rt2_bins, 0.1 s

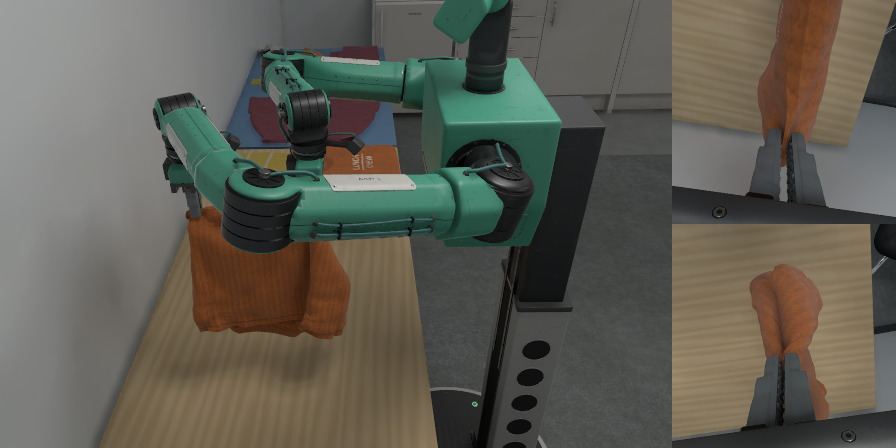R 388 88 1253, -1 1 -100, 0 100 1, 3. L 628 87 1249, 1 0 -100, 0 100 0, 6. Base. Camera 302 1088 1896, 3 -82 -57, -100 -2 -3

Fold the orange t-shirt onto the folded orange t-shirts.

0 128 128 128 128 128 128 254 128 128 128 128 128 128 239 128 128 128
